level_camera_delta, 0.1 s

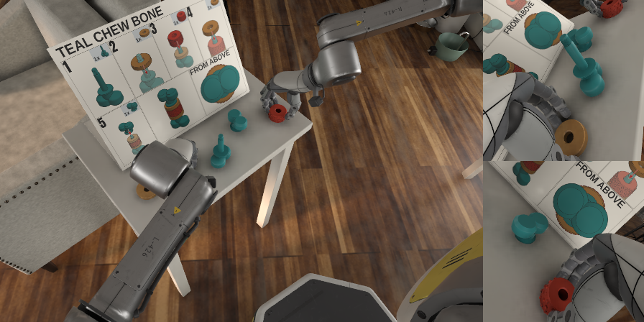R 138 667 598, 0 100 0, -84 0 54, 40, tips 14 23 134, 25 79 135, 6 79 135, -11 74 131. L -92 675 393, 0 100 0, -5 0 -100, 50, tips 13 -16 134, 26 -85 136, 7 -79 135, -11 -44 72. Base. Camera 691, 5 84 54, 100 -6 0

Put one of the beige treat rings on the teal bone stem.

R500500500500500500485t501515497i499490498m500495499r500500500 L500501499499500500498t500500500i499506500m500500500r500500500 B500500500
